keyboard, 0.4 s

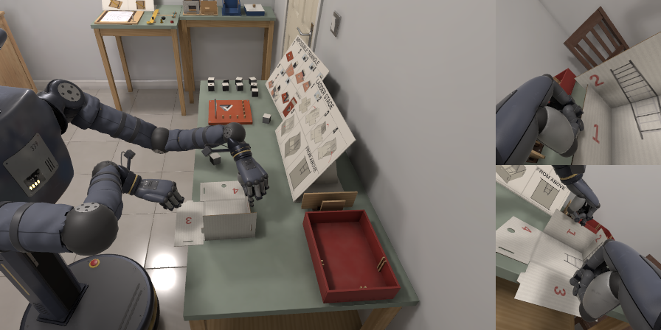R -192 735 643, 39 92 4, 92 -39 -6, 0, tips 21 44 81, 18 48 125, 6 43 74, -10 40 66, -22 39 60. L 36 723 648, 17 93 -34, -40 38 84, 0, tips 21 -44 80, 17 -48 125, 6 -44 74, -10 -40 66, -22 -39 60. Base. Camera 1627, 2 66 75, 100 -3 0

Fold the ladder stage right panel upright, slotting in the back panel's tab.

R> a29 f46 w10 e4 l5 L> index -1 0 -1
